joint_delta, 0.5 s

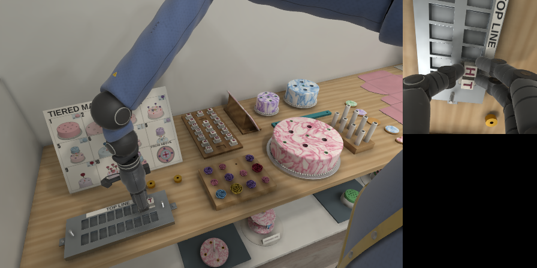R joints 97 14 -126 102 -56 -2 -153, 694 -1 894, 2 -1 -100, 86 -51 3, 16, tips 0 -20 176, 15 18 178, -15 19 178. Torso joints 849. Camera 244 271 1563, 46 -62 -64, -82 -57 -3

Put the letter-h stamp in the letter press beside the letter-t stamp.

R500501500501500499500502t500498500i500502500m500501500
